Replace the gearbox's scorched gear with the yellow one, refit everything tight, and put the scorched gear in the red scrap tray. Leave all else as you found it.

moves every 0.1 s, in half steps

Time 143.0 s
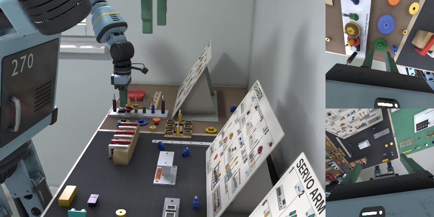C520 R498529462500600500477500403110e460507404 L463626609500600500490500401031e423514639

L520450544
L535474567
L539492580
L537500579
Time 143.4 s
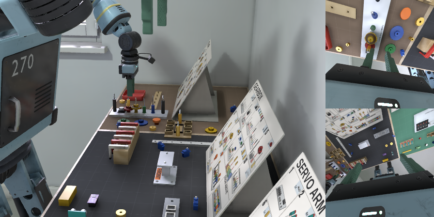C520 R498529462500600500477500403110e460508404 L471620623500600500490500401031e420509638

L527502559
L519500536
L508498516
L502500504
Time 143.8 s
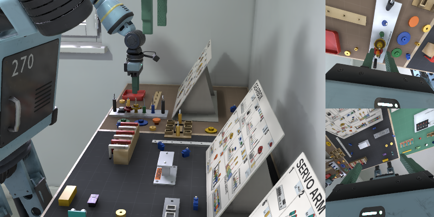C520 R498529462500600500477500403110e460508404 L474621630500600500490500401031e421510638

hold
hold
L500500500
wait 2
L500512500
L500526500
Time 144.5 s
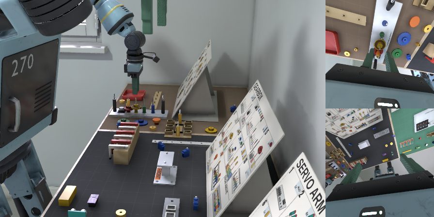C520 R498529462500600500477500403110e460508404 L474622630500600500489500401031e421511638

L500538500
L500542500
L500542500
L500540500
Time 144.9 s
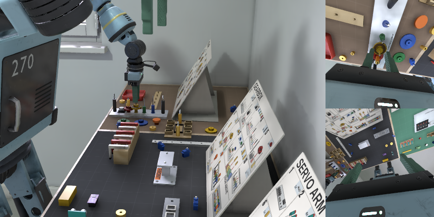C520 R498529462500600500477500403110e460508404 L474631630500600500490500401031e426516639

L500534500
L500528500
L500516500
hold
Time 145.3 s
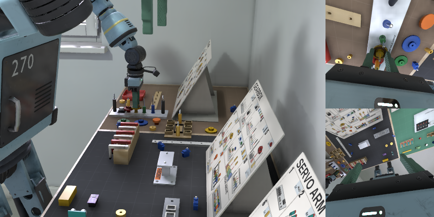C520 R498529462500600500477500403110e460508404 L474636630500600500490500401031e429520639

hold
L500500500500500500477
L500500500
hold
hold
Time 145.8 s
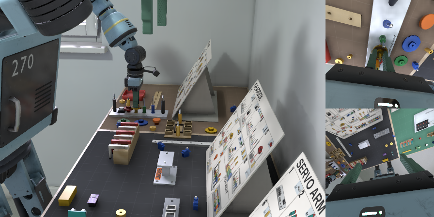C520 R498529462500600500477500403110e460508404 L474636630500600500490500401017e429520639

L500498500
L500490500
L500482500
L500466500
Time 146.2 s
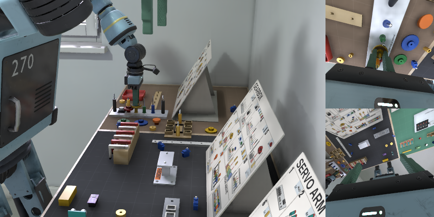C520 R498529462500600500477500403110e460508404 L474634630500600500490500401017e428518639

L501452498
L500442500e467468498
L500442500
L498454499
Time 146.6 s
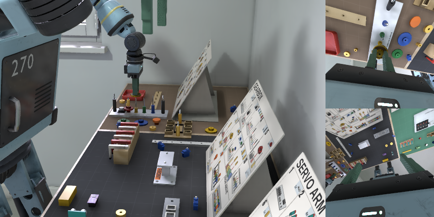C520 R498529462500600500477500403110e460508404 L474621630500600500490500401018e422511639

L500470497
L500486500
hold
hold
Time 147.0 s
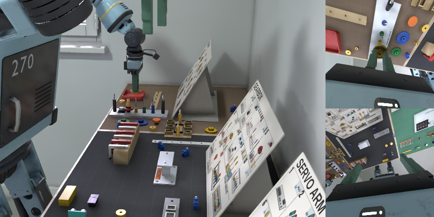C520 R498529462500600500477500403110e460508404 L474619630500600500490500401017e420509638

hold
L503500510
L505500524
L506500546498500499500
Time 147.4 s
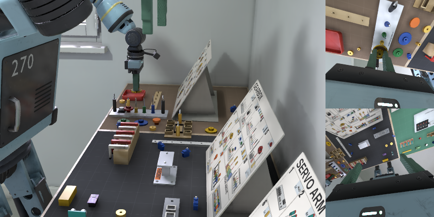C520 R498529462500600500477500403110e460508404 L475619634500600500490500401017e420509638

L509502566
L511510580
L513522581
L511544567
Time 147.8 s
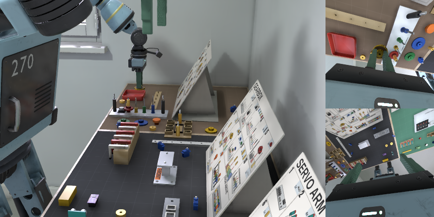C520 R498529462500600500477500403110e460508404 L477622651500600499490499401017e421513639

L506566546
L504580525
L501580508
L500564500
